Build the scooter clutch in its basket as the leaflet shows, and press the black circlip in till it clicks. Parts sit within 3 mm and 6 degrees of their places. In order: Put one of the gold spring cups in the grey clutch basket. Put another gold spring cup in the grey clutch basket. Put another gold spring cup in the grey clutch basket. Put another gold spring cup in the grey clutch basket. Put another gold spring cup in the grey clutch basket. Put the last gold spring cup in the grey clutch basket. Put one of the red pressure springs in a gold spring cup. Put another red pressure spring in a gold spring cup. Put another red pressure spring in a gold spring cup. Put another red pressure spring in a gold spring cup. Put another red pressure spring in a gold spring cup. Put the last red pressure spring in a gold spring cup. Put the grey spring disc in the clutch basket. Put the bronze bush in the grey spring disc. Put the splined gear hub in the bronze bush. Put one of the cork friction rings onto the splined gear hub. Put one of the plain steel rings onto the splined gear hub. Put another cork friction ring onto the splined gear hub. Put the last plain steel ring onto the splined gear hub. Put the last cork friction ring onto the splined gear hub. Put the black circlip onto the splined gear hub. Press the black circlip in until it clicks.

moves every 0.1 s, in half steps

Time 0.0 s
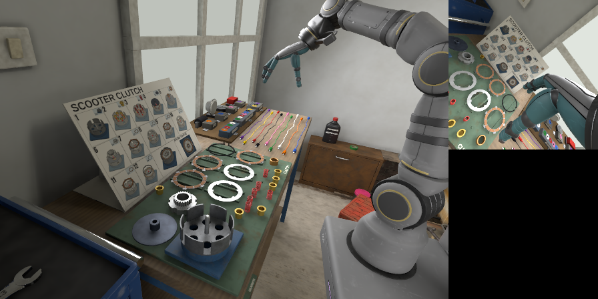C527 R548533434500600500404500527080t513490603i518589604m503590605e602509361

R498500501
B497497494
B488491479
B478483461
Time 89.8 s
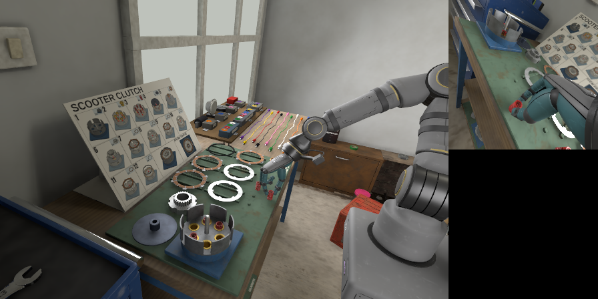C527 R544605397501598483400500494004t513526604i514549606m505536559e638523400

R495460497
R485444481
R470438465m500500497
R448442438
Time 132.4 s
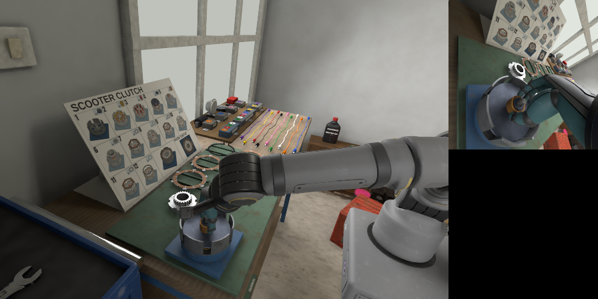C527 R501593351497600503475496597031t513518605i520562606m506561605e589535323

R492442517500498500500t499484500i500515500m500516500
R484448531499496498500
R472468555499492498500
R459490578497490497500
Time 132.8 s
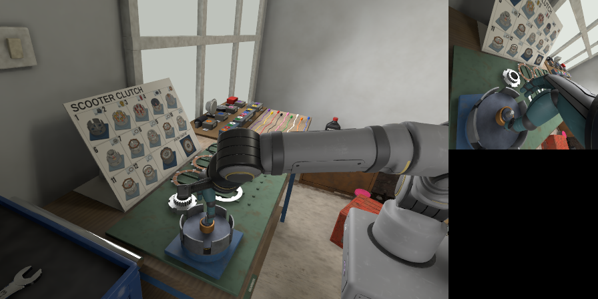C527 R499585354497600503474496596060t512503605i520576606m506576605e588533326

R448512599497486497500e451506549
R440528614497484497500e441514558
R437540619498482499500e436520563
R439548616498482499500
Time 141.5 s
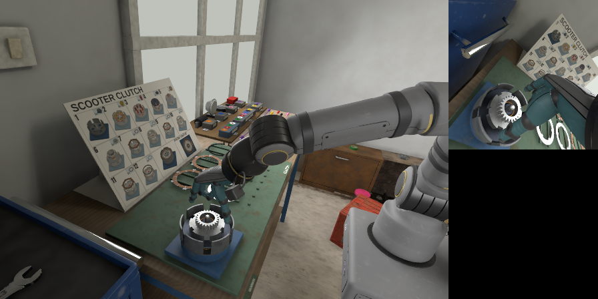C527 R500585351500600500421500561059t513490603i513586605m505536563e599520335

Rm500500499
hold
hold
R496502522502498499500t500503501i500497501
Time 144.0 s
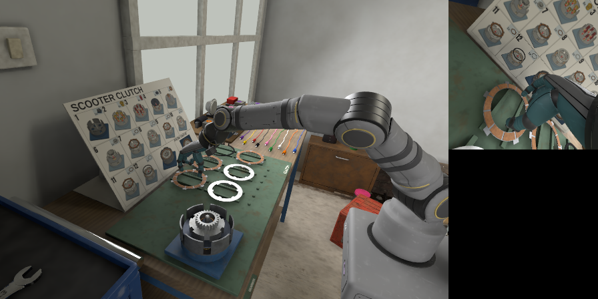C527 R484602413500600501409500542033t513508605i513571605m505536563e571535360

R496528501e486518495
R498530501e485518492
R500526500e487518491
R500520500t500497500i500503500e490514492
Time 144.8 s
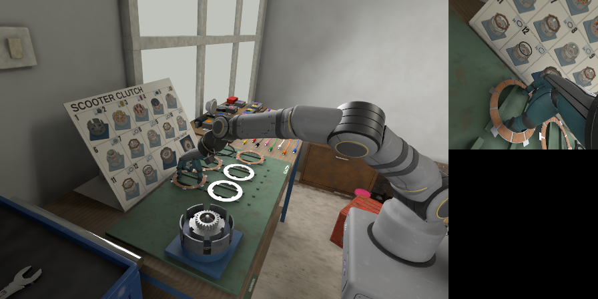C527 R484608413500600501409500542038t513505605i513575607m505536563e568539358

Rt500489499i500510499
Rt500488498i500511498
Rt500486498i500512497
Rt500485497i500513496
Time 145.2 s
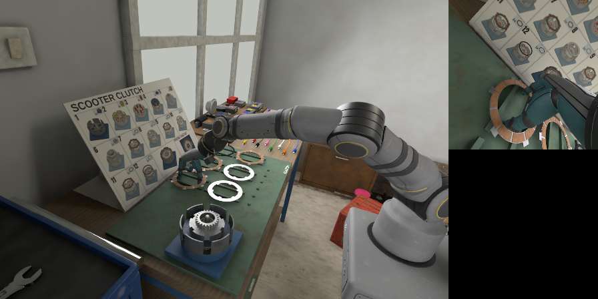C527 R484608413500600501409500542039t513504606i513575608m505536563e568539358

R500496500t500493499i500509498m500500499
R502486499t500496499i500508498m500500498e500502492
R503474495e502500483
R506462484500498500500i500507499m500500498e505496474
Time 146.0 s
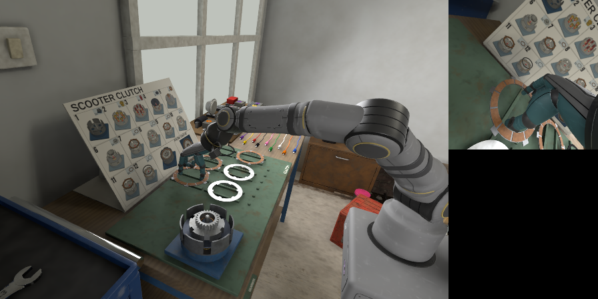C527 R487598402500600500407500538038t513506605i513576607m505537560e572535350

R533454373498486501500
R536456366498486499500t500493500i500506499
R536456366498486499500m500500501
R536456366498486499500
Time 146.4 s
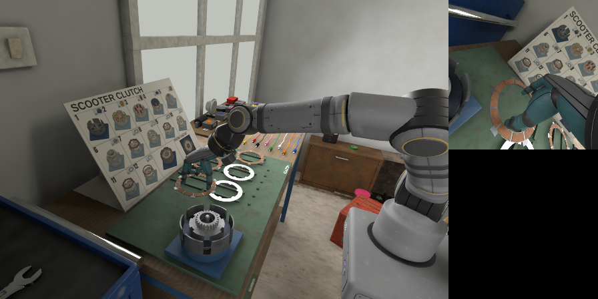C527 R492591381500600499405500530038t513505606i513575607m505536560e583528340

R536456366498486501500t500495499i500505498
R536460366498486501500t499495499
R534468375498486501500m500500499
R529480388498488499500
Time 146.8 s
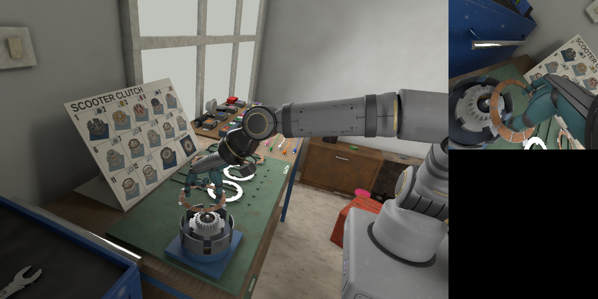C527 R497585360499600499403500523038t513505606i513575606m505537560e595524332

R523500417498490499500
R516518444t500494499
R509522471
Rm500500501
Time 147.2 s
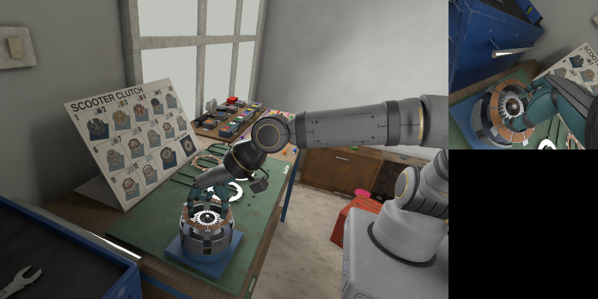C527 R500587351500600498402500520038t513505605i513575606m505536559e600523328

hold
hold
Rt500493499
hold
hold
Rm500500501
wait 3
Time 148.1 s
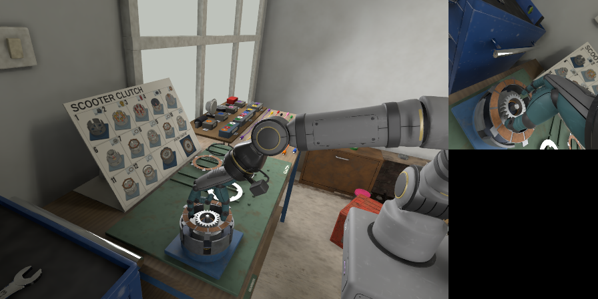C527 R500588351500600498402500520038t513505605i513574606m505536561e600524328

R499504504506500498500
R499508504510502499500
R499512504
R501512502
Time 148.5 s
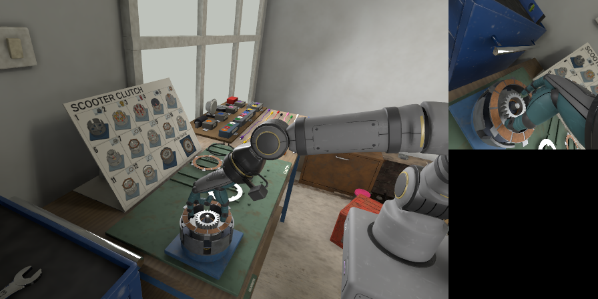C527 R500589351500600502402500520038t513505605i513574606m505536561e599525326

R501512502
R501510502t500500499i500504499
Rt500504499i500499500m500500498
R501504502t500505499i500498500m500500497
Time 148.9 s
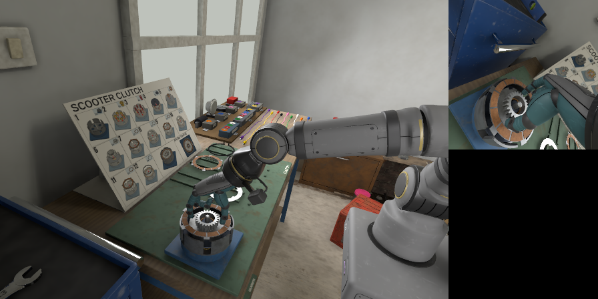C527 R500591351500600502402500521036t513507605i513575606m505537560e599525326

Rt500506500i500495500
Rt500506500i500495500m500500497
R499500502t500506500i500495500m500500497
Rt499496500i499501499m500500504
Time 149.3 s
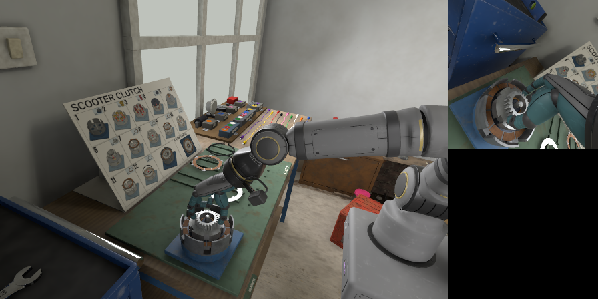C527 R500591351500600502402500521030t513511605i513570606m505537557e599525326

Rt499495500
Rt499494500
Rt500497500
Rt500499500
Rt500501500
R501494502t500502500i500498500
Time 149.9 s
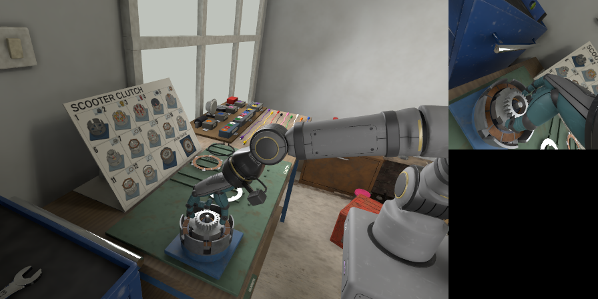C527 R500591351500600502402500521036t512506605i512572605m505537562e599525326

R501474504t501504500i501495500
R503456510t500502500i500499500
R505452528500502500500t500503500i500496500
R511464549500506500500t500499500i500502500
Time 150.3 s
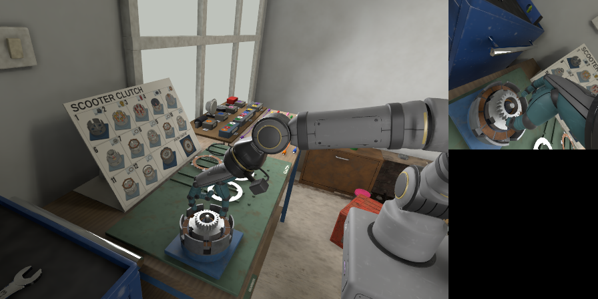C527 R500585353500600502402500521031t513509605i513569605m505537562e600524326

R519488576498510501500t500499500
R525510597498512501500t500499500i500502500
R529532614498514501500
R530544624498516501500
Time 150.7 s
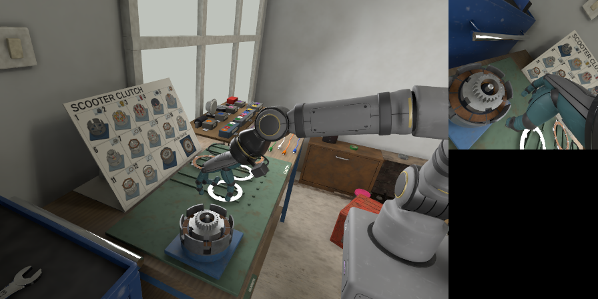C527 R503586365500600501404499526033t513508605i513570605m505537562e600521331

R531552628498518501500
R534556630498518499500
R533556628499518498500
R531552622500516500500
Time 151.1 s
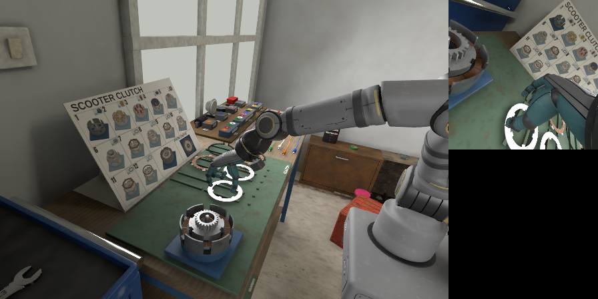C527 R508596387500600500407500536033t513508605i513570605m505537562e595519340

R527546605500514500500
R521536583500512500500
R515522554
R508512529500504500500
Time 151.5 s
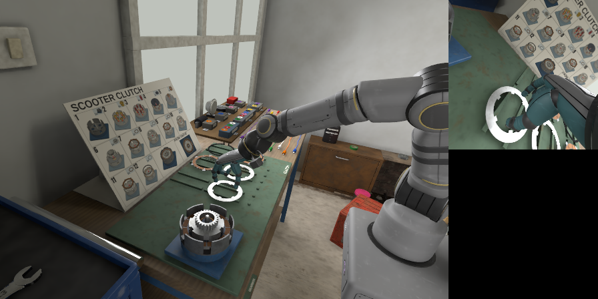C527 R512601400500600500409500542033t513508605i513570605m505537562e591519347

hold
hold
hold
hold
R499510502
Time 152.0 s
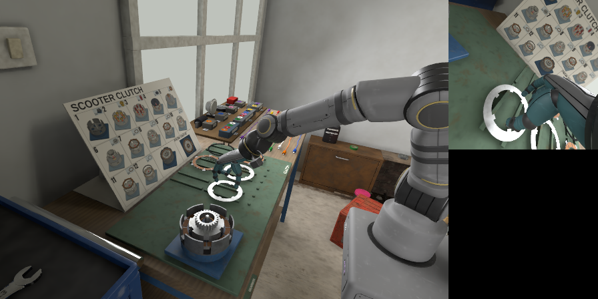C527 R512601400500600500409500542033t513508605i513570605m505537562e590519348

R499522502
R499530502
R501532502
R500526500
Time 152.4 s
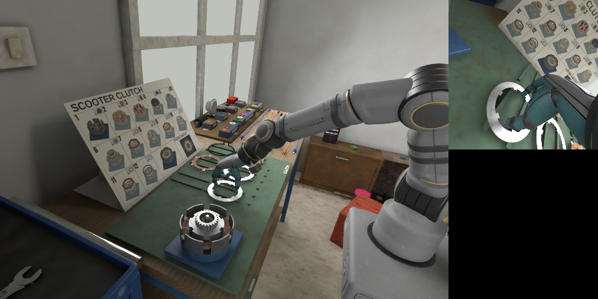C527 R512606401500600500409500542033t513508605i513570605m505537562e589520349

R501520502t500498500i500503500
R498514501t500492500i500508500
R501510502t500490500i500510500
R500506500
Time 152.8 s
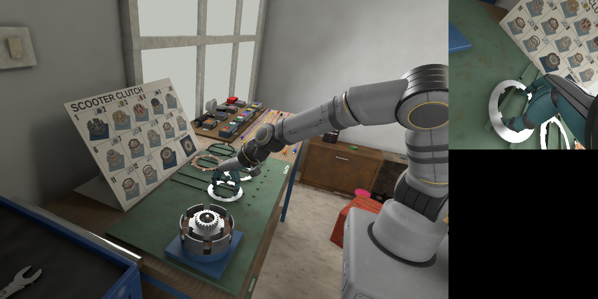C527 R512608401500600500409500542035t512507605i512572606m505537562e588520350

Rt500489499i500511499
Rt501487499i501512499
Rt501486498i501514498
Rt501484498i501515498
Rt501482497i501517497
R498498501t501481496i501519496
R500490500t502479496i501520496
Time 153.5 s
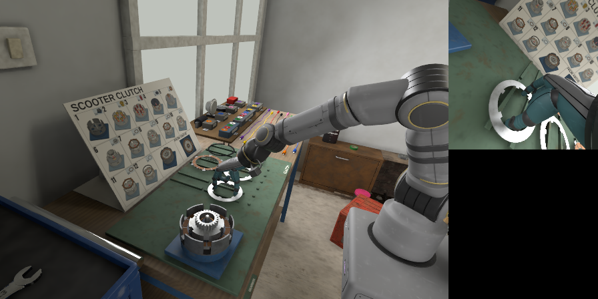C527 R512608401500600500409500542035t512507606i513572606m505537562e588520350

R498476494499498498500t502477495i501522495
R496460486500494500500t502476494i501523494
R490446465498488501500t501475493i501524493
R486436440498480501500t500487496i500510497
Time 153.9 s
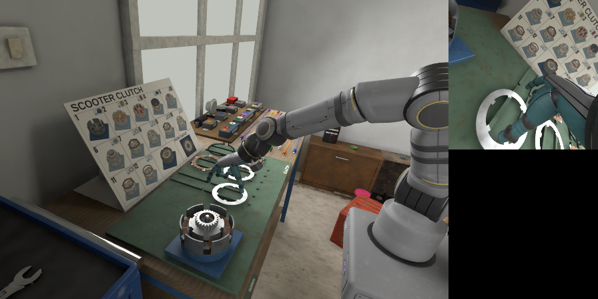C527 R511602397500600500408500539067t514485601i514594601m505537562e590519348

R479436408498472501500t498507502i499492503
R473438387498466501500t499513504i499487504
R469440374498464501500t499512503i499489503
R468442368498462499500
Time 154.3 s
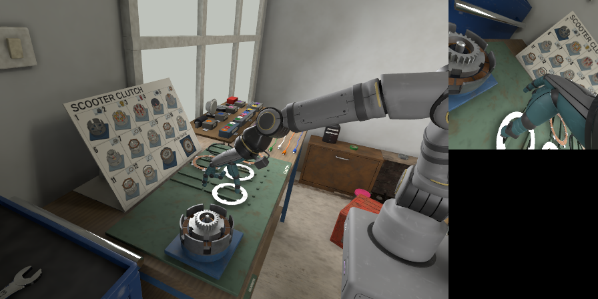C527 R507592380500600499402500522051t513496604i513582605m505537562e597517344

R469446365498462499500
R470452367496462499500
R473464379496466501500
R475480395496470501500
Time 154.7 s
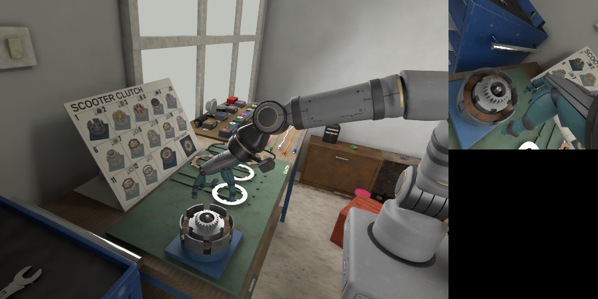C527 R502585360500600498400500503048t513498604i513581605m505537562e600517341

R483504422498478501500
R488522447
R493524473
hold
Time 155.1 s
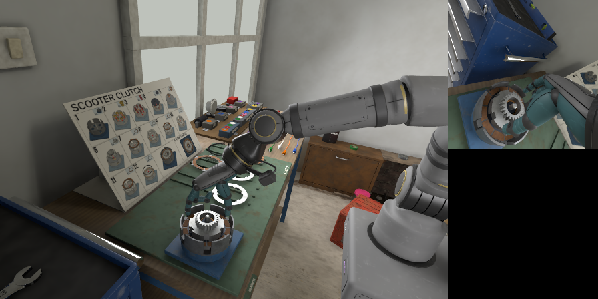C527 R500587351501600498400500495048t513498604i513581605m505537562e599518339

R499508498
hold
hold
hold
R502486508t500503500i500497500
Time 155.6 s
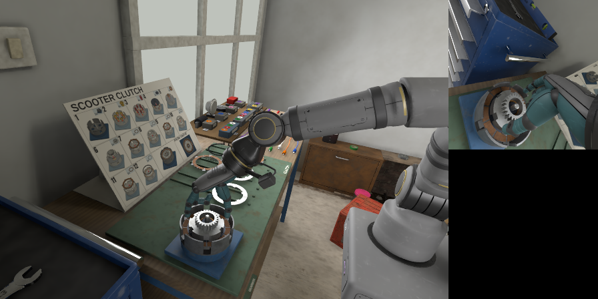C527 R500588351500600497400500495048t513498604i513581605m505537562e599518338

R505476519500504500500t500506500i500491500
R515484548500512500500i500495500
R525504576502522499500t500505500i500495500
R534526603502530499500t500505500i500496500
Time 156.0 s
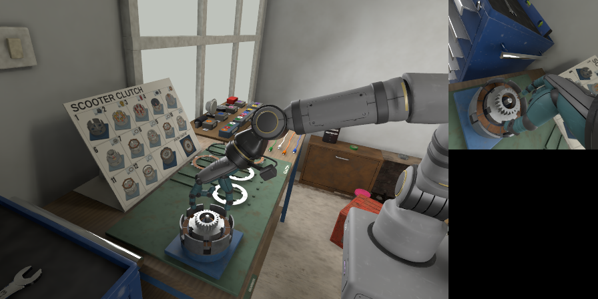C527 R501586354500600497400500498040t513503604i513575605m505537562e600517340

R539540620502536499500t500501500i500498500
R544548629502538499500t500502500i500497500m500500499
R545552633502540499500m500500501
R545552633502540499500t500502500i500497500m499500500
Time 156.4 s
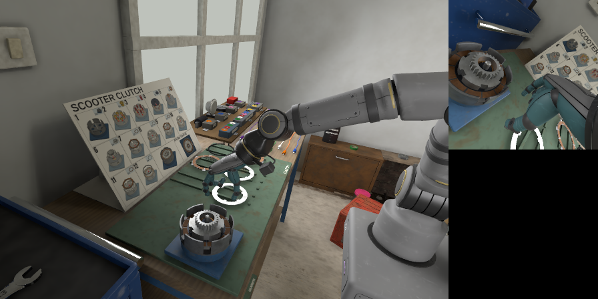C527 R508593375500600498402500519035t513506604i513571605m505537562e600516343

R544550629502540499500t500502500i500497500m500500499
R538544614504534499500t500501500i500499500m500500501
R531536591504528499500t500501500i500501500m500500501
R520524559m500500501
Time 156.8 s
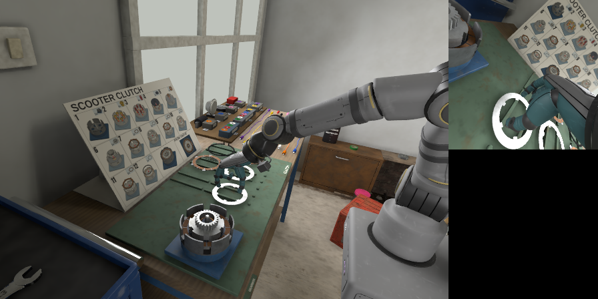C527 R513599392500600499407500536033t513507604i513569605m505536562e596517346

R511512532
hold
hold
hold
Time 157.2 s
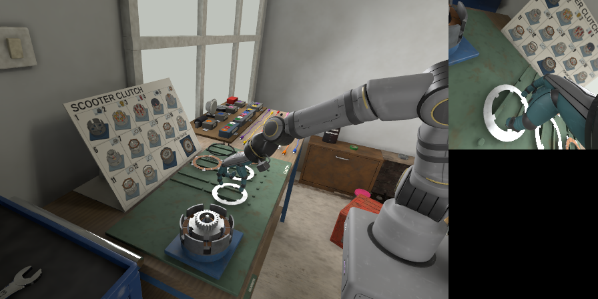C527 R515602397500600500409500541033t513508604i513570605m505537563e594517347

hold
R498510501
R498522501
R499530502
R501530502
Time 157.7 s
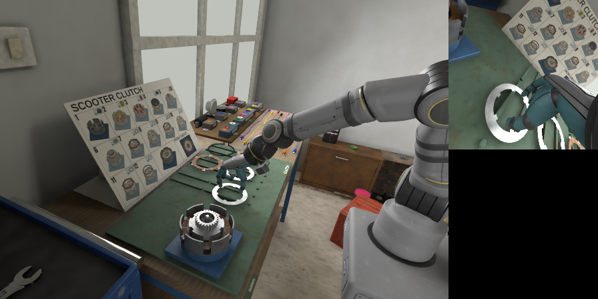C527 R515604397500600500409500541033t513508604i513570605m505537563e593517348

R501526502
R500520500t500498500i500503500
R501516502t500492500i500508500
Rt500490500i500510500
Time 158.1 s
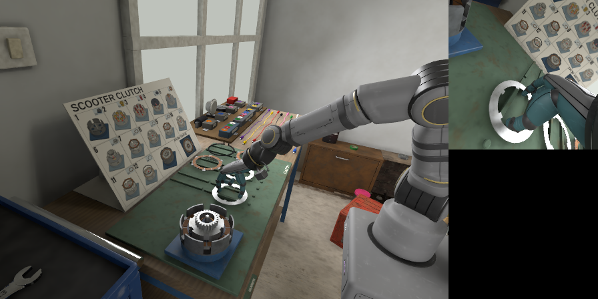C527 R515608397500600500409500541035t513507604i513572605m505537563e592518349

R501506502i500509500
Rt500489499i500511499
Rt500487499i500512499
Rt500485499i500514498
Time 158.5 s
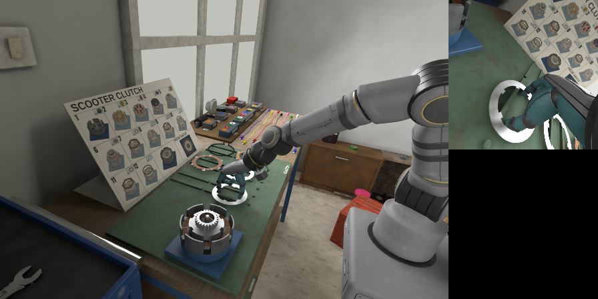C527 R515608397500600501409499541035t513507605i513572606m505537563e592518349

Rt500484498i500516497
Rt500482497i500517496
R500498500t500484497i500514497
R500490500t500492499i500507499m500500498
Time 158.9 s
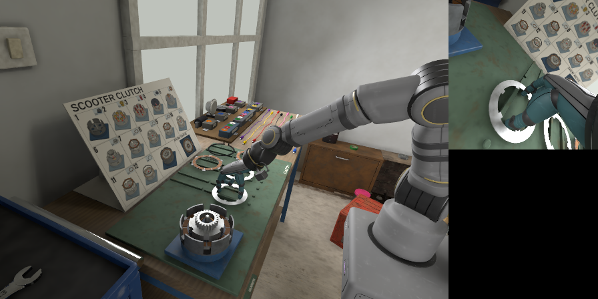C527 R515608397500600500409500541035t512506606i513572606m505537563e592518349

R499474496t500493499
R497458488498496501500m500500498
R489444468498490501500
R481436445498482501500
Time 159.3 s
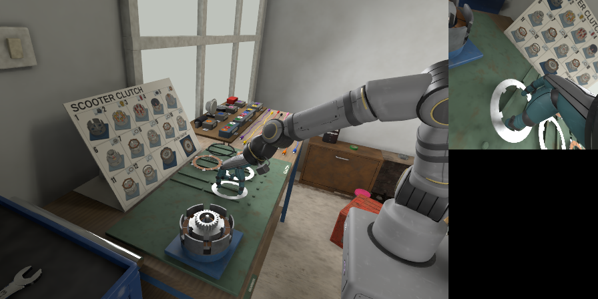C527 R514602394500600500408500539035t513507606i513572606m505537560e594517347

R473432418498474501500
R468434397498468501500
R461436382498464501500
R459440372498462501500
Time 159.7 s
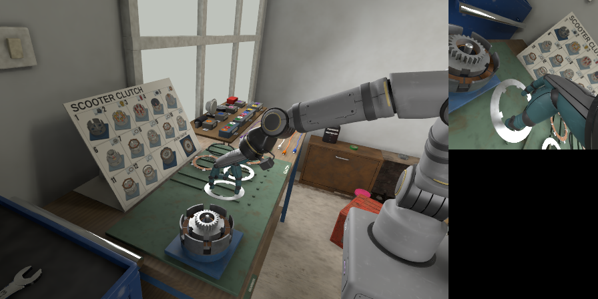C527 R509591378500600499403500523035t513507606i513572606m505537560e600516343

R456444371498462501500
R459452372498462501500
R462466384498466501500m500500501
R469484401498472501500
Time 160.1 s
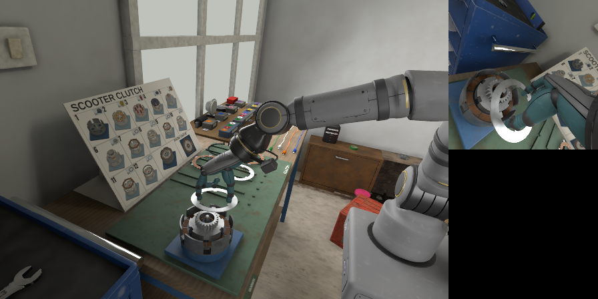C527 R503585361500600498400500505035t513507606i513572606m505537560e601517340

R476508428498480501500
R485526452
R491526475498494501500
hold
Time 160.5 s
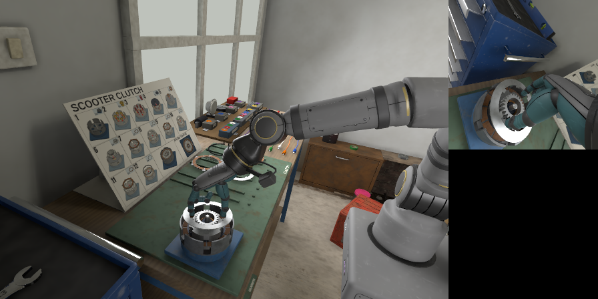C527 R500587351500600498400500496035t513507606i513572606m505537561e599518338

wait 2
R501500502
hold
R501500502
R500502500508500500500
